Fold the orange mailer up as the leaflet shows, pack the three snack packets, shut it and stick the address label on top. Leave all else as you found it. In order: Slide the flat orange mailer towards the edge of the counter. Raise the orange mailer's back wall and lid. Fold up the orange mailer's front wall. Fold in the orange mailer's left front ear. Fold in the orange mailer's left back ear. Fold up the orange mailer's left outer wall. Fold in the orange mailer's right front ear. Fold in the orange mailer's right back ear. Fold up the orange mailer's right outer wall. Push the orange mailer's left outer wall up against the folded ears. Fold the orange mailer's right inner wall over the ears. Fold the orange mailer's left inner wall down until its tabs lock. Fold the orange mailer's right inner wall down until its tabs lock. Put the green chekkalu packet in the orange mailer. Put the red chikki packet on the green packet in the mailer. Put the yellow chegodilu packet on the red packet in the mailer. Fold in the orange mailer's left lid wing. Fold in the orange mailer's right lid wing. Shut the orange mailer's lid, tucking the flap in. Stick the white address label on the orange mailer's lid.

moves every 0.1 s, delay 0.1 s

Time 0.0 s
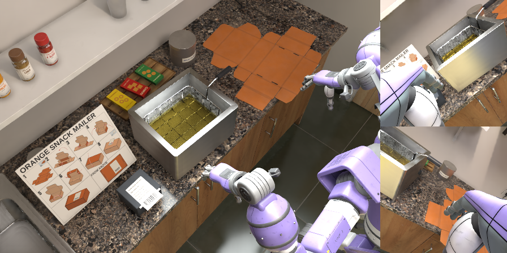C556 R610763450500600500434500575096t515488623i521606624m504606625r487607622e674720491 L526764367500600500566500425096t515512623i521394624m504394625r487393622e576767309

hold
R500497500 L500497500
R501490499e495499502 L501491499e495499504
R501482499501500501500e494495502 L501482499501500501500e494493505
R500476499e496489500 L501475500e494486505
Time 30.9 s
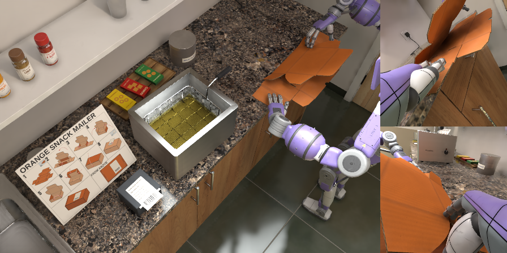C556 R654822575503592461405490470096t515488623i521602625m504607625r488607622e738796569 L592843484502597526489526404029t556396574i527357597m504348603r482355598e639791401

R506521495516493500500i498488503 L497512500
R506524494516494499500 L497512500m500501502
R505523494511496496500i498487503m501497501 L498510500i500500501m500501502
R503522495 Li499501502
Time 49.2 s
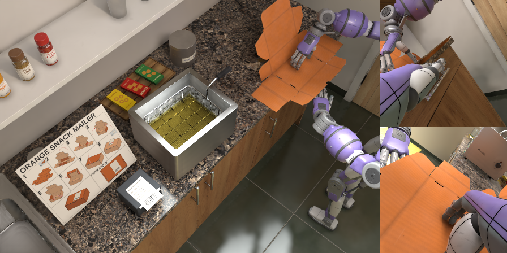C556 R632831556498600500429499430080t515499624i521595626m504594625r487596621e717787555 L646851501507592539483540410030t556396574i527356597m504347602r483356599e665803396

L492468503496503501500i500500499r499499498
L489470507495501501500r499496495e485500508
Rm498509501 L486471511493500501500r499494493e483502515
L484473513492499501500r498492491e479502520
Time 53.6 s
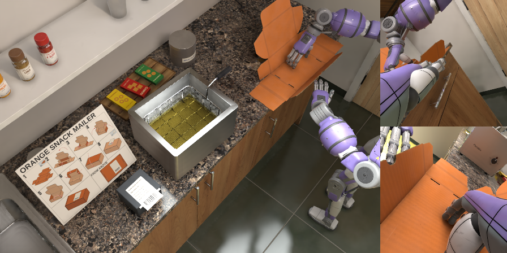C556 R629831558499600501426499433081t516498624i521595625m505593624r487596621e714785554 L641839500508594533476534409030t556396574i527357596m504347602r482355597e656800395

L486480512493499501500r500500501
Rt499502500m497505502 L484484516491498502500r499500500
L483488518489498502500r498499499
Rm497505502 L482492519488497502500
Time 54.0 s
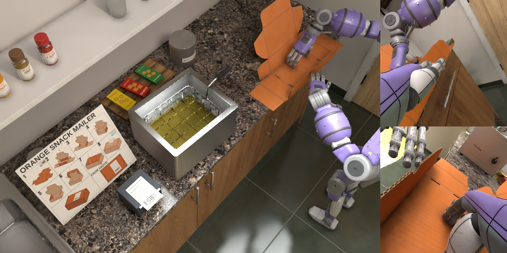C556 R629831558499600501426499433081t515498624i521595625m505593624r487596621e714785554 L636830504505597523476524406030t556396574i527357596m504347602r484357600e648800403

Rm497506502 L482498518488496502500r497497497
L482506519487495503500r497497497
L486510516489496502500r496498497
L492507510494497501500r495498497
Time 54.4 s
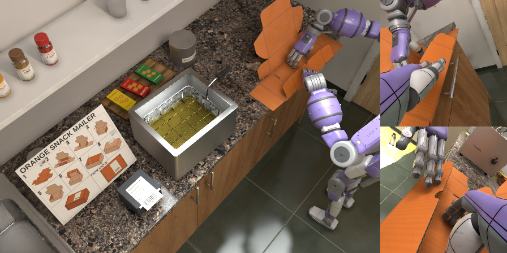C556 R629831558498600500426499433081t515498624i521595625m504593625r487596621e714785554 L628830512500600503481503402030t556396574i527357596m504347602r486354596e639800420

Rm499507501 Lm500500499r494500500
R502514500t500502501 Lr493499499
Rm500508501 Lr493500500
Rm501508501 Lm499500501r492501500
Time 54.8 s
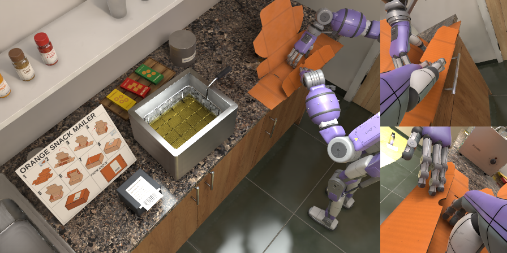C556 R629831558498600501426499433081t514498624i521595625m502593625r487596621e714785554 L627830513499600503482503402030t556396574i527357596m505347602r488353595e639800420

Rm501509501 Lm500500501
Rm502509501 Lr491501500
Lm500500499r490500499
Rm502509501 L496506502r490502500
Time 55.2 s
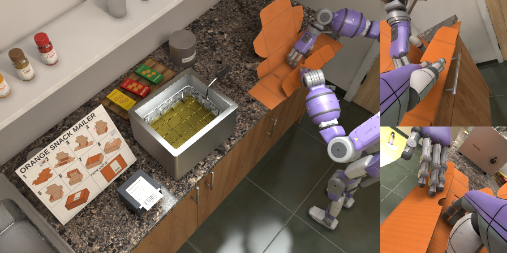C556 R629831559498600501426499433080t515499625i521595625m503594625r487596621e714785554 L627830513499600503482503402030t556396574i527357596m505347602r487354597e639800420

Rm502510501 L494508503496500499500m499500500r489501498
Rt501502500 L492509504r489502500
L491510505496500499500m500500501r488500497
L491510505r488502500
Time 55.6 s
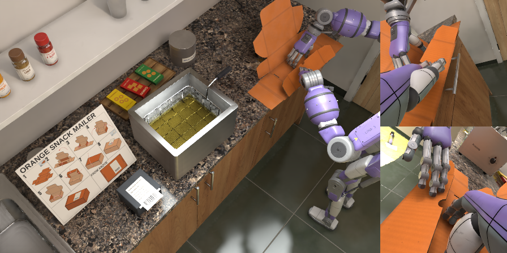C556 R629831559498600501425499433081t514499624i521595625m503596625r487596621e714785554 L625831514499600504480504402030t556396574i527357596m505346601r487353593e638800420

Rm502508501 L493509504m499500500r487503502
Rm502507501 Lm498502502
Rt502501500 Lr486504504
Lr485504505
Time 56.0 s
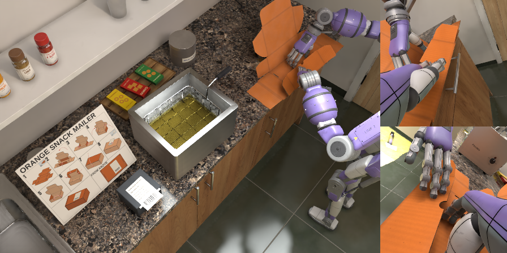C556 R629831559498600501425499433081t514499624i521595625m504596625r487596621e714785554 L625832514499600505479505402030t556396574i527357596m506345601r487353592e638800421

Lm497502501r485504505
Rm502506500 Lm497502501r484505505
Lr484505505
Rt503501501m502505501 Lm498500501r483506505
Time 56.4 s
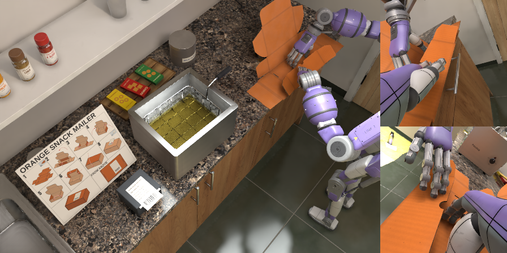C556 R629831559497600501425499433082t514499624i521595625m504598625r487596621e714785554 L625832514499600505478505402030t556396574i527357596m504346601r485353594e638800421

Lm499500500r483507506
Rm502503501 L499502498496498498500m499501502r482507506
Rm502502501 L506493489501500497500m499502502
L513489480506501496500m501501501r486508507
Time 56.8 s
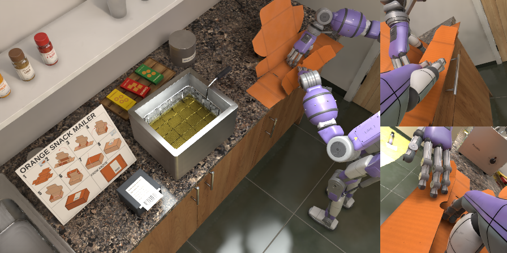C556 R628831559498600501426499433082t514499625i521595625m505598625r487596621e714785554 L626831514500600506478506403030t556396574i527357596m503347602r477354595e638800420

Rt503501500m501501501 L519498476512502495500m501500500r491506505e520501461
Rm500501501 L523510475514503495500r497503503e529501457
Rm500501501 L523522476512501496500r501501501e533500461
Rm500500501 L517524476508498497500m501500500r504500501
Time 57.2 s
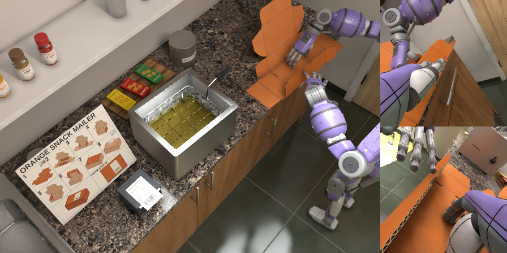C556 R628831559498600501426499433083t515498624i521595625m505597625r487596621e714785554 L634831504506597524474525407030t556396574i527357596m504347602r466360601e646800405

L503518472502496499500r508497498
Rt502502501m499499501 L488506470498495500500r510495497
L478499467497494500500r509496497
L478497471497495500500r508498498
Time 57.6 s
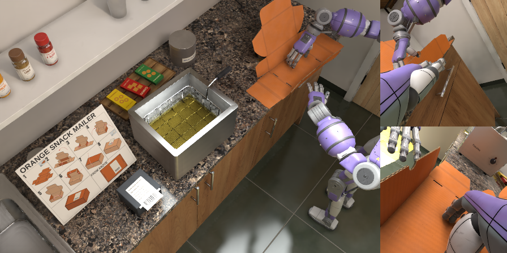C556 R628831558498600501426499433083t515498624i521595625m505597625r487596621e714785554 L634836492506596528480528406030t556396574i527357596m505347602r476356598e654796392

Rt503503500m500499501 L488498485
Rm500499501 L496500496
Rm500498501
Rt503504501
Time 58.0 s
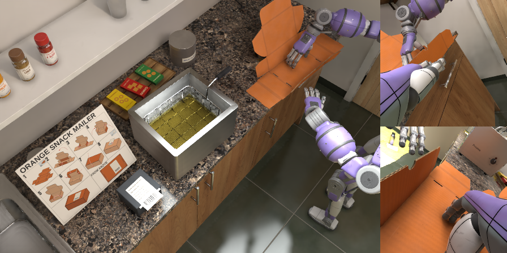C556 R628831558498600501426499433083t515498624i521595625m504597625r487596621e714785554 L630835486505596526483527405030t556396574i527357596m505347602r482355597e653791386

L493502496499500500500
L477507483498500500500
Rm499497502 L465509477498500501500
Rt503505501 L463506485497503501500
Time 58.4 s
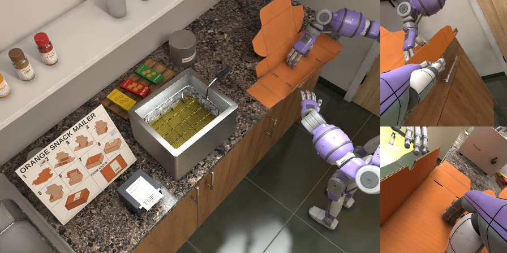C556 R628831558498600501426499433083t515498624i521595625m504597625r487596621e714785554 L623837481504597524483525405030t556396574i527357596m505347602r482355597e652790385

Rm499496502 L465500500496506501500
L467495512494508501500
Rm500496501 L470492519494509502500
Rt504506501 L470491522494509502500r500500501
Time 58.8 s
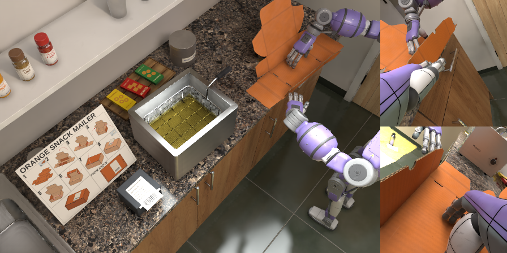C556 R628831558498600501426499432083t514498624i521595625m504596625r487596621e714785554 L609836482505598518474518405030t556396574i527357596m505347602r483355597e641788390

Rm500495501 L472492523494510502500
L477493525494511502500r499500500
L481494528493513503500r498499499
Rt504507501 L486496531493515503500r499499499
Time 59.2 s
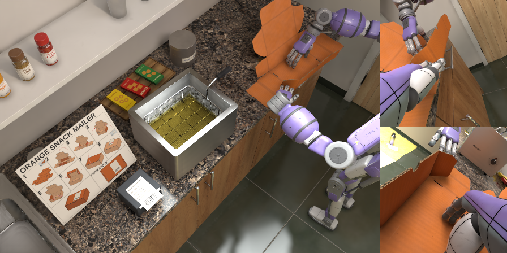C556 R628831558498600501426499432083t515497624i521595625m504596625r487596621e714785554 L597833492503600507456508411029t556396574i527357596m506348603r482355598e626787411

Rm500494501 L490496533493517504500m498499499
L496495533494517504500
Rt504508501 L503494532494517505500
L512494529495515505500m499498498
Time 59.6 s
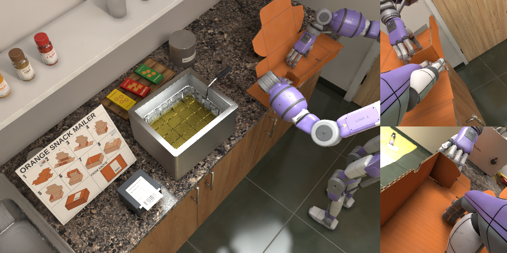C556 R628831558498600501426499432083t515497624i521595625m504596625r487596621e714785554 L595831504499600498437498423029t556396574i527357596m504348603r482355598e620785427

L515494523496512504500i500501501m500499499
L510497512498506502500
Rt504509501m500493501
Li501500500
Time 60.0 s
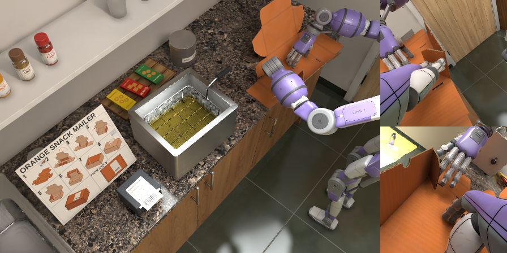C556 R628831558498600501426499432083t515498624i521595625m504596625r487596621e714785554 L599829511494600494427491432029t556396574i526358598m504346601r482355598e619783438

L495499495500498500500
L484492482500494499500
Rt504510501m500492501 L472489473501490499500i501499500
L461491474501489499500i501498498
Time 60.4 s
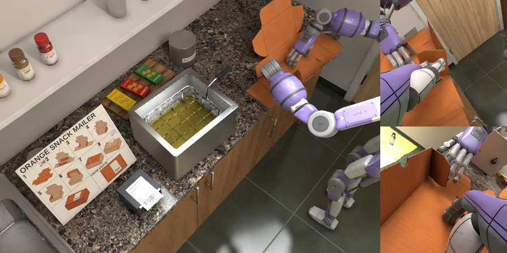C556 R628831558498600501426499432083t515498624i521595625m504597625r487596621e714785554 L595826506495600494431492428029t556396574i527358598m504346601r482355598e618782435

Rt504510502m500491502 L456496480500490500500
L452499485499488500500i500499499
L455503492499487501500
Rt504511501m500491501 L460505505499487503500
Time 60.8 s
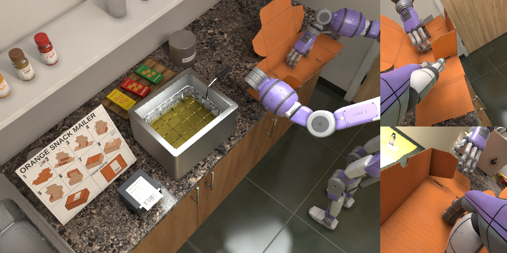C556 R628831558498600501426499432083t515498625i521595625m504596626r487596621e714785554 L576825497497600494445493417030t556396574i527356596m504346601r482355598e615777432

L465507519499486505500
Rm500490501 L472508531500485507500
L481508536501487508500
L494507534501491506500
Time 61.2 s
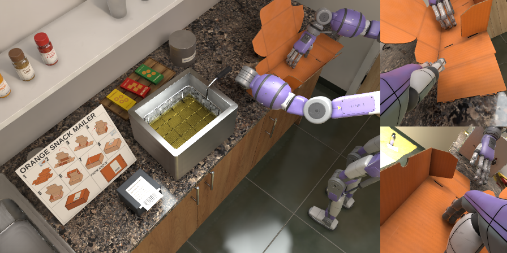C556 R628831558497600500426498432083t515498624i521595625m504596626r487596621e714785554 L562827505491599492464490407030t556396574i527356596m504346601r482355598e613772444

Rt504512501 L505505531501495503500
L514504527500499500500
L516503521500502499500
Rm501490501 L512503514i503498498
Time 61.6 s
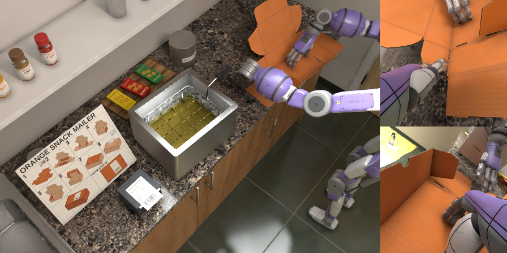C556 R628831559497600501426499433082t517497624i521595625m503594625r487596621e714785554 L565829517489599493470490405029t556396574i526358598m501348604r482355598e615773452

Rt502513501 Li501499498
Rt501513501m501492501 L503501504m504497496
L503501504m505496496
Rt501513501m502492501 L506499500499504500500m505495495
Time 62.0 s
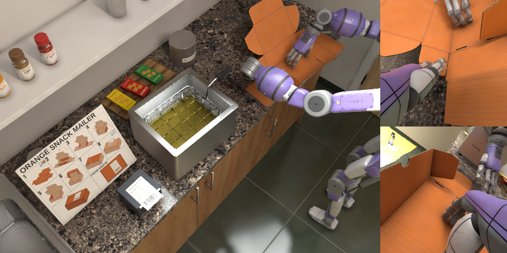C556 R628831558498600501426499433081t516498624i521595625m503594625r487596621e714785554 L566829518489599493470490405027t556396574i527357597m499351606r482355598e615773452

L513495488497508498500m506494494
Rt500513501 L520493480495511497500m510495494
L526494481494513496500m513495494
L531497490495513496500m514494493
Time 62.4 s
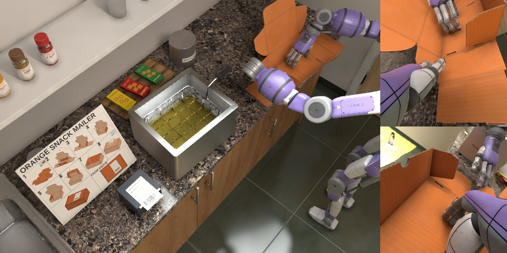C556 R628831559498600501426499433081t517498624i521595625m503594625r487596621e714785554 L571827512492599491462488408029t556396574i527357596m501348603r482355598e615775446

Rt499513501m502493501 L532498497496510498500
L533500503497507500500
L532502512498506500500
L527502522498505500500i496501502
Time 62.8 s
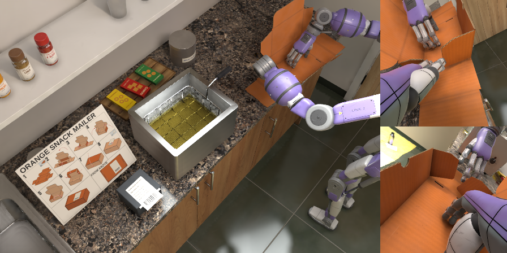C556 R628831559498600501426499433081t516499624i521595625m504594625r487596621e714785554 L585826511491599487451484414031t556396574i529356595m505345601r482355598e616779440

L521501529498503500500m503499499
Rt499512501m502493501 L514501527499502500500t499499500m502500500
Rt498512501 L506501516t499499500
L501501505t500499500m495502503r501503503
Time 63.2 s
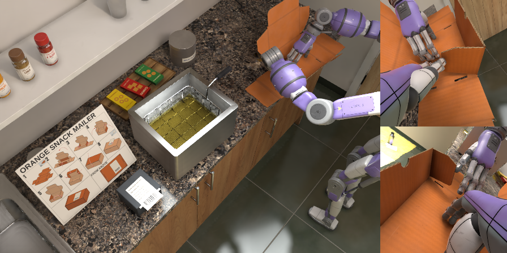C556 R628831559498600501425499433080t516499624i521595625m504595625r487596621e714785554 L593826522491598485447483417030t556396575i526357597m511344599r482355598e618780448

Lm494502503r500500498
Rm503493500 L498499492501498499500m495502502r500502501
L494494471505493497500t502501500r499497496
L491493452508488496500t501500500m498500500r500498498
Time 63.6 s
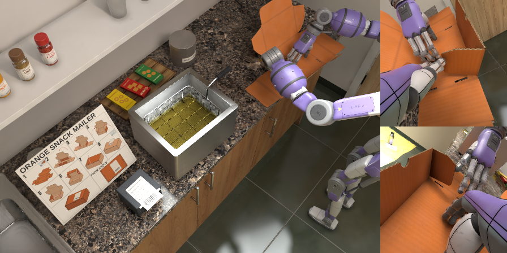C556 R628831559498600501425499433080t516499625i521595625m505594625r487596621e714785554 L593825519492599487449485415029t556396574i526357597m506347602r483357599e618781446

Rt497511500m501495501 L490497444509482495500t499500500
Rm501496501 L496502447509479496500t499500500e513505428
L506506455508478497500t498499500
Rt497511501m500497502 L516509462508478498500
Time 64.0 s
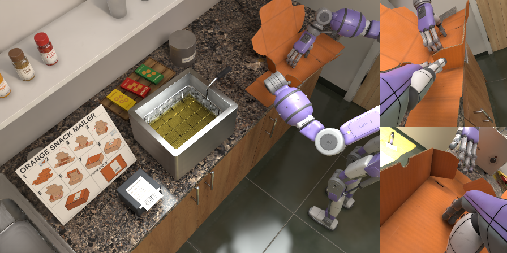C556 R628831559498600501425499433079t516499624i521595625m505593625r487596621e714785554 L591824497499600500473500404030t556397574i526357597m504346602r483355597e622784418

L524512467507478499500
Rm500497502 L529514471507478499500t501500500
Rm500498502 L532514477507478500500e544504456
Rt497510501 L532514483507478500500t499500500e551512468
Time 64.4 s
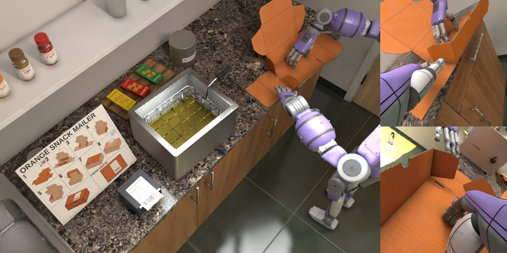C556 R628831559498600501425499433079t515500624i521595625m504593625r487596621e714785554 L602829483498599511506511401029t556396574i526357597m504347602r483355597e635784392

Rm500499502 L534516488506478501500t497499500e560520480
L534517493505478501500
L534517495505478502500t499500500
Rt497509501m500500501 L529515496504481502500t502501500
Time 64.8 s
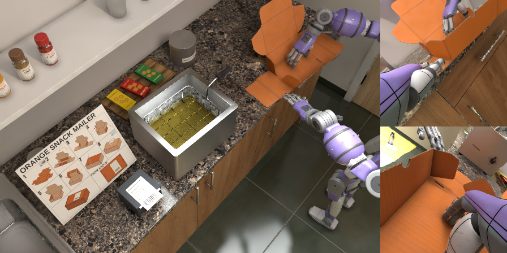C556 R628831559498600500426499433079t515500625i521595625m504593626r487596621e714785554 L619836479491597521542523412029t553395574i526357597m504347602r483355597e670795383

L515507498501490501500
L503503501500497500500
Rt498507500m501500501
Rm501501501
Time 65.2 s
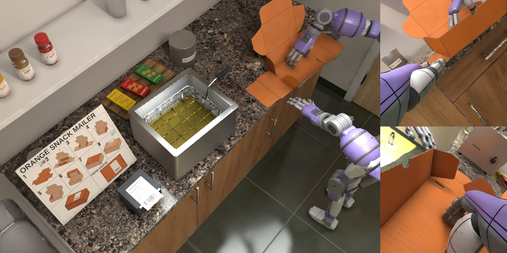C556 R629831558498600501426499433079t515500625i521595625m504593625r487596621e714785554 L623837478487597521550525417029t555396574i526357597m504347602r483355597e680798385

hold
Rt498507500m501502501 L499500501
L491494505495502497500
R502513500m500502501 L482486511488505494500
R502512500t498506501 L476481515485506493500
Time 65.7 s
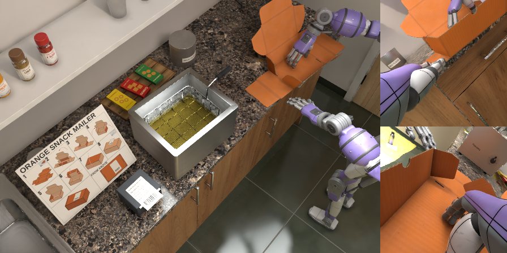C556 R629831559498600501425499433079t515500624i521595625m504594625r487596621e714785554 L622836479489598519549522415030t556396574i526357597m504347602r483355597e677798386

Rm500502502 L475481515485506493500
R502511499t498505501m500503502 L476480515485506492500
L476480514485505492500
R502510499 L475481516485505493500
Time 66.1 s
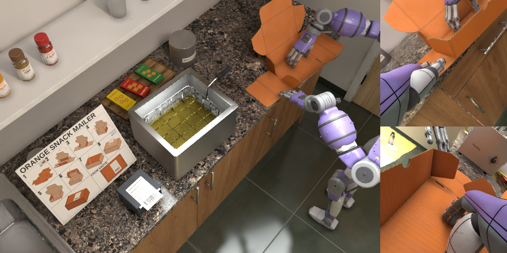C556 R629831559498600501426499433079t515500625i521595625m504594625r487596621e714785554 L612828484500600497542497409030t556396574i526357597m504347602r483355597e651799398

Rt498504500 L475484518487505494500e459491544
R502509500m501504501 L472490525492503496500e470493545
Rt498503500 L468497534497502498500
R501508499m501504501 L466501539
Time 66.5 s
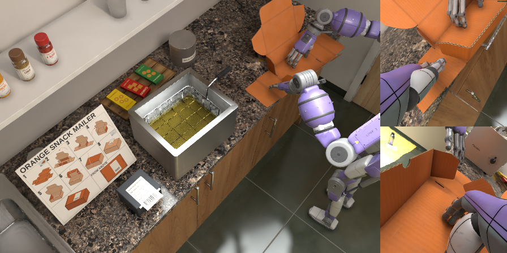C556 R629831559498600500426499433078t515501625i521595625m504594626r487596621e715786555 L602822491508597478535476409030t556396574i526357597m504347602r483355597e632795416

Rt498502500 L467504539500500500500
R501507499t498501500 L471508534
R502506499m500505500 L478513526
Rt498500500 L486516516
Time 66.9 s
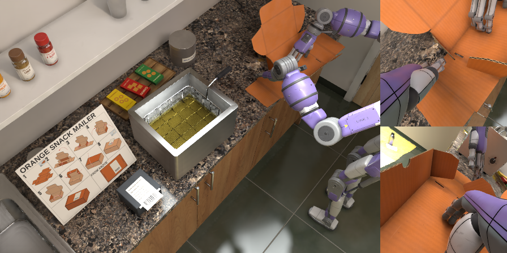C556 R629831559498600500426499433078t515501625i521595625m504594626r487596621e715785554 L588823507510597476534474410030t556396574i526357597m504347602r483355597e625791435

R501505499t499500500 L493516508
Rt499499500 L497515503
R501504499 L499514501
Rt499498500 L500510500
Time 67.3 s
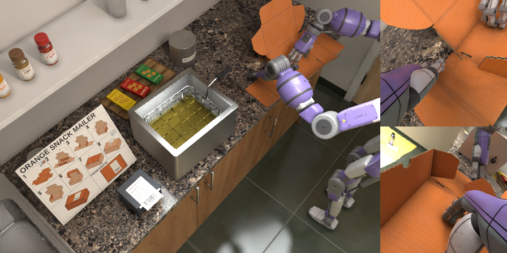C556 R629831559499600500426499433079t514501625i521595625m504595625r487596621e715785555 L584829511509597477534475409030t556396574i526357597m504347602r483355597e625790439

Rt500498500
Rm500503500 L500502500
hold
Rt501499500m500502500
hold
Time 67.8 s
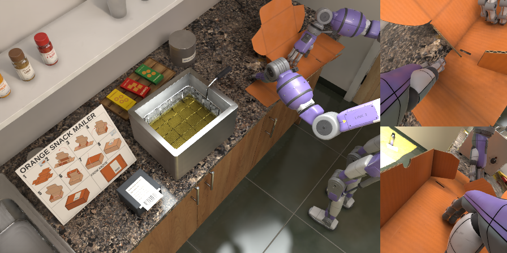C556 R629831559499600500426499433081t514500625i521595625m504596625r487596621e715785555 L584831511509597477535476409030t556396574i526357597m504347602r483355597e626791439

hold
Rt502498500m500501501 L500502500
hold
Lm500499499
hold
Rt500501500 Lm501500500
L502501499
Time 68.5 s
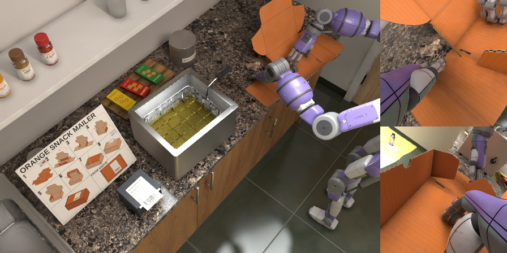C556 R629831559498600500426499433082t515498625i521595625m504596625r487596621e715785554 L584831511509597477535476409030t556396574i526357597m504345601r483355597e626791439

Rm501501500 L505501495
L507501492500499500500
Rm501500500 L508500491500498500500m500501501
L509500491500497500500
